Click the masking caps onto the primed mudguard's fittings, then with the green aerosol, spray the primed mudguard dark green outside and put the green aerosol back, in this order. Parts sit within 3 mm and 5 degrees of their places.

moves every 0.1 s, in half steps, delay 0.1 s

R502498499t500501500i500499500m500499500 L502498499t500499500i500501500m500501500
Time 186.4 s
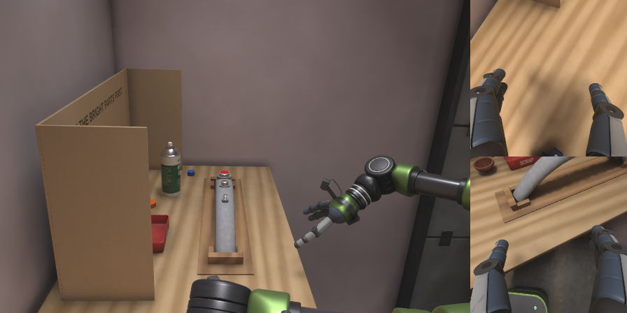C520 R551630472431567527534496594126t500425646i512574647m488574647e651571410 L491631370457580542586522546126t500575645i512426647m488426647e584571323

R499496503499502498500t500509500i500491500m500491500 L504496500500496500500t500491500i500509500m500509500
R496492505497506499500t500512500i500488500m500488500 L509492499501492497500t500488500i500512500m500512500
R490482514492514498500t500511499i500489499m500489499 L516486499503482493500t500489500i500511500m500511500
R483470522486524497500t500510499i500490499m500490499 L524478497505468490500t500496500i500499500m500499500
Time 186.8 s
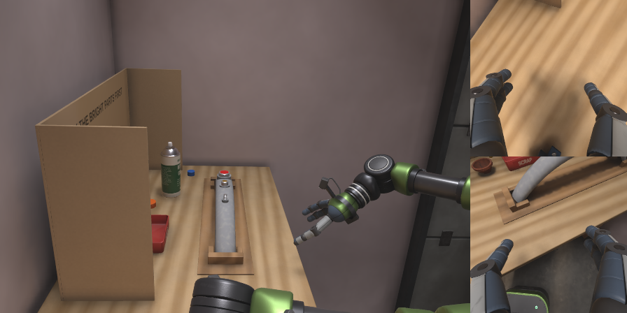C520 R550629473433569528537498593108t500437646i512562647m488562647e651571411 L491630369457581541584520550109t500564646i512438647m488438647e585572323

R473454536478536495500t500503500i500498500m500498500 L536468496508452486500t500493501i500505501m500505501
R464442549471546495500t500513501i500490501m500490501 L546456494511440479500t500497500i500504500m500504500
R458428557465556496500t500504501i500496501m500496501 L554446492515432474500t500497499i500503499m500503499
R454420562458564498500t500512501i500490501m500490501 L557442490518428472500t500499499i500502499m500502499
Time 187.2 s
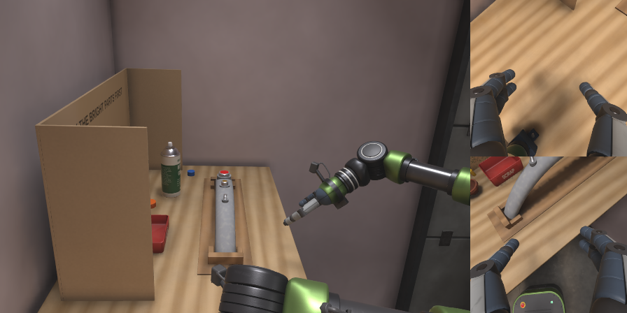C520 R545620481443575533560510580089t500447646i512553647m488553647e647572415 L498623368455584530565508576101t500559646i512441647m488441647e597572320

R452416563456568502500t500497499i500501499m500501499 L554446492519434474500t500493500i500504500m500504500
R454418558457566503500 L547454492518444477500t500483501i500513501m500513501
R460428549462556507500i500504499m500504499 L535466495514458481500t500501500i500501500m500501500
R469440541469546508500 L523476495509472487500
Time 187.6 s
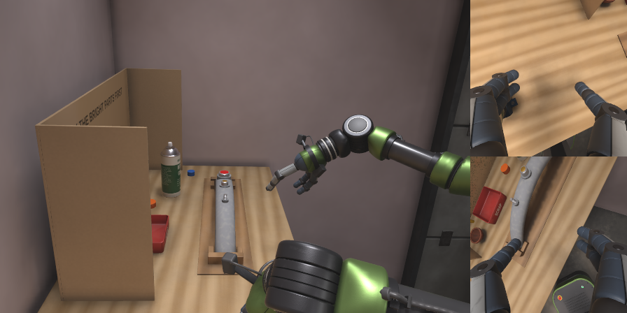C520 R537607492455583532584528546091t500445645i512553647m488553647e640572422 L507615367458588523533492594083t500549646i512449647m488449647e608570318

R479456530477534508500 L514486496505484492500
R487470520484524505500
R494482509490514504500
R499490503
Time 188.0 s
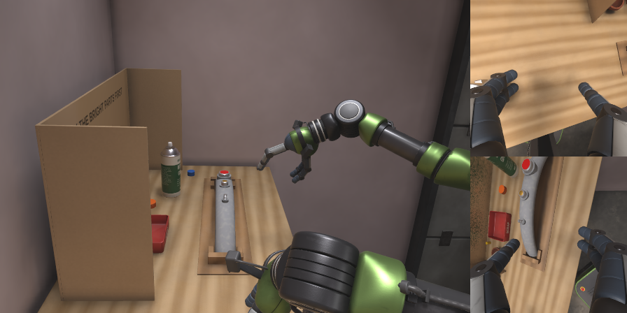C520 R534601496457585530589536527092t500444645i512554646m488554646e636571426 L508613366460589522526489596097t500558646i512444647m488444647e610570317

hold
R502498499
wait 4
R503498498 L503498498
hold
hold
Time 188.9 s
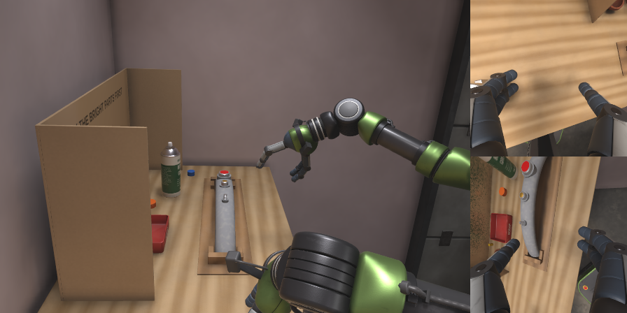C520 R534600496457585530590536526092t500444645i512554646m488554646e636571426 L508613366460589522526489596097t500558646i512444647m488444647e610570317

hold
hold
B503496501
B508490503
B515483505
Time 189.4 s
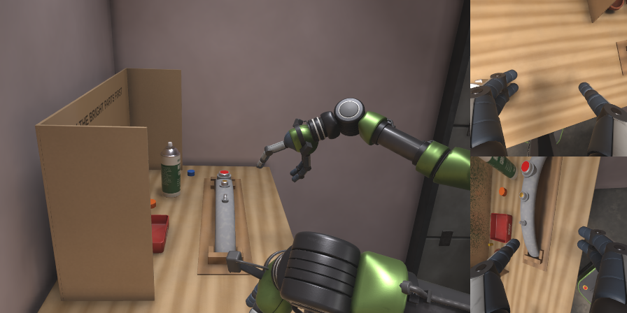C520 R534600496457585530589536527092t500444645i512554646m488554646e636571428 L508613366459589522526488596097t500558646i512444647m488444647e610570319

B520478507
B525472508
B530466510
B534461511
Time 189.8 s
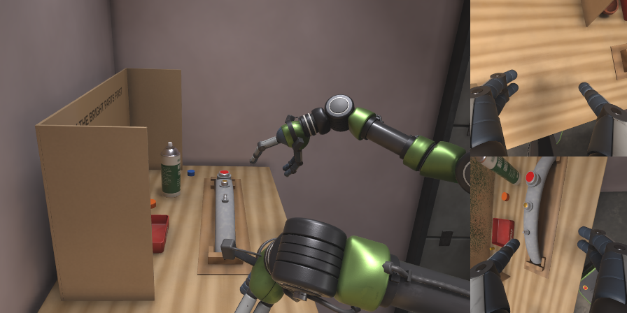C520 R527600508456585529589536528092t500444645i512554646m488554646e630571443 L505613377459589521524489596097t500558646i512444647m488444647e607570334

B537457513
B541453514
B544451515
B545449515
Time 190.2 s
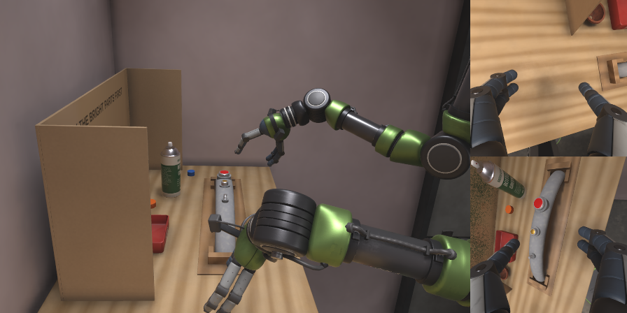C520 R516600528455585527588536532092t500444645i512554646m488554646e621571469 L499613397458589519520489597097t500558646i512444647m488444647e602570358

B546447515
B547446515
B547447516
B546449516
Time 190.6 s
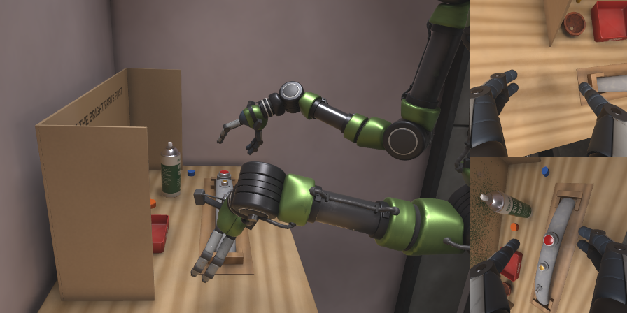C520 R501600553454585525586536536092t500444645i512554646m488554646e609571497 L490613421457589517516489598097t500558646i512444647m488444647e595570386

B544450515
B541453513
B538456513
B535460512
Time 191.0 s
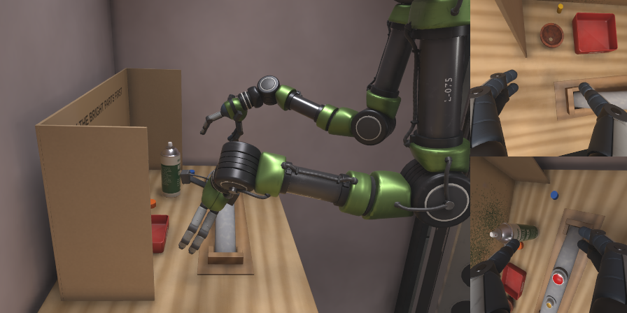C520 R486600574453585523585536540092t500444645i512554646m488554646e597571523 L481613442457589515512489599097t500558646i512444647m488444647e588570411

B531465511
B527470509
B521476507
B516482505
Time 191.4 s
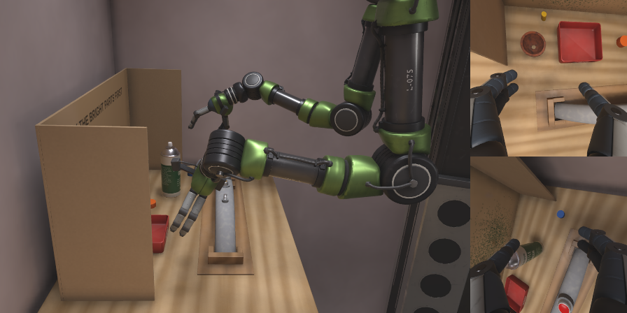C520 R475600589452585521583536542092t500444645i512554646m488554646e588571539 L474613456456589514508489599097t500558646i512444647m488444647e583570427

B510488503
B505494502
hold
hold
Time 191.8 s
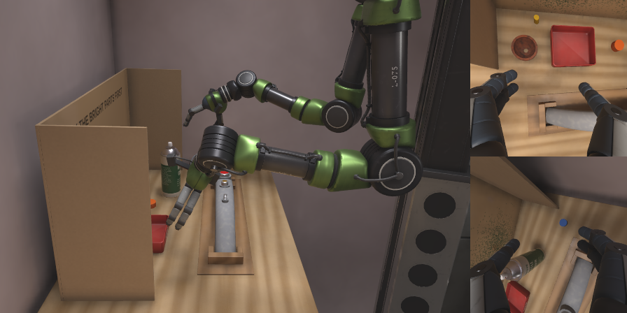C520 R472600593452585521583536543092t500444645i512554646m488554646e586571543 L472613460456589513508489599097t500558646i512444647m488444647e582570431

hold
hold
hold
hold
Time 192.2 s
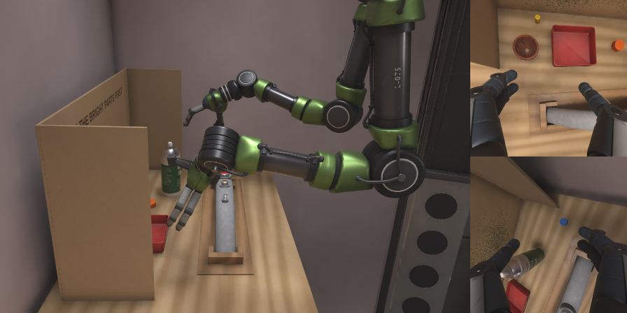C520 R472600592452585521583536543092t500444645i512554646m488554646e586571543 L472613459456589514508489599097t500558646i512444647m488444647e581570431

hold
hold
hold
hold
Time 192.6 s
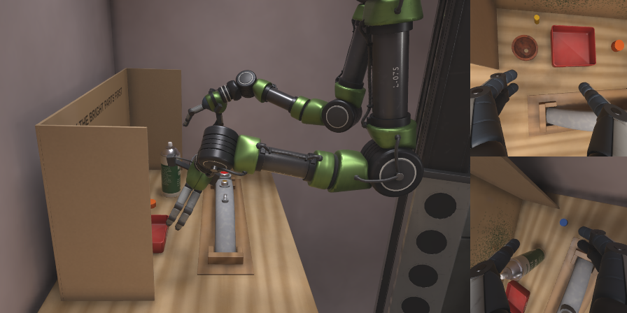C520 R472600592452585521583536543092t500444645i512554646m488554646e586571543 L472613460456589513508489599097t500558646i512444647m488444647e581570431

hold
hold
R502502499 L502502499
R502512499e500512500 L502512499e500514500
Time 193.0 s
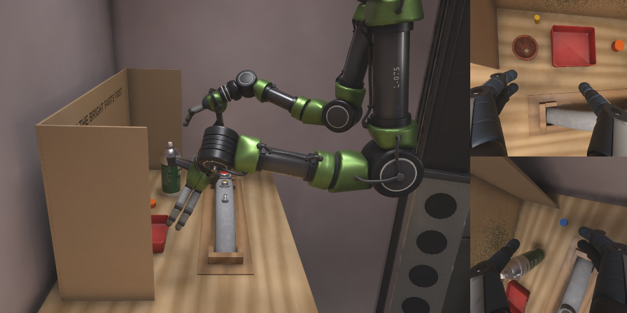C520 R472600592452585521583536543092t500444645i512554646m488554646e586571543 L472613460456589513508489599097t500558646i512444647m488444647e581570431

R503528498e500530500 L502528499e500530500
R502546499e500546500 L502546499e500546500
R502558499e500552500 L502560499e500552500
R502562499e500552500 L502562499e500552500
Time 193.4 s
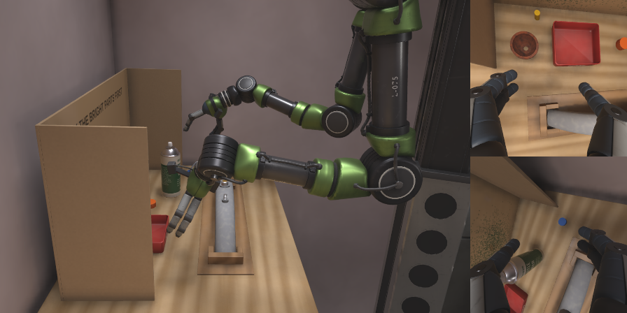C520 R472608592452585521583536543092t500444645i512554646m488554646e586578543 L472620460456589513508489599097t500558646i512444647m488444647e581576431

R502554499e500552500 L502554499e500552500
R502552499e500552500 L503552501e500552500
R503548501e498552501 L503548501e500552500
R503542501e498552501 L503544501e500552500
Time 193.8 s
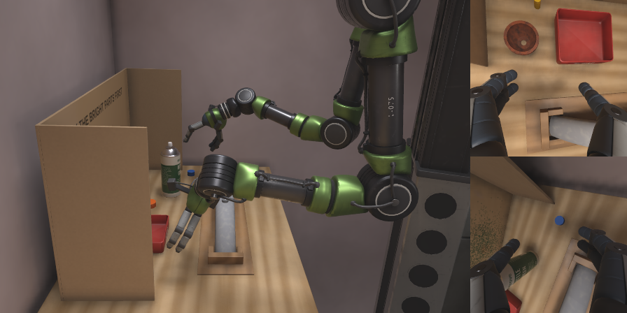C520 R472618592452585521583536543092t500444645i512554646m488554646e586587543 L472630460456589513508489599097t500558646i512444647m488444647e581585431

R502528499e498544501 L502530499e498546501
hold
hold
hold
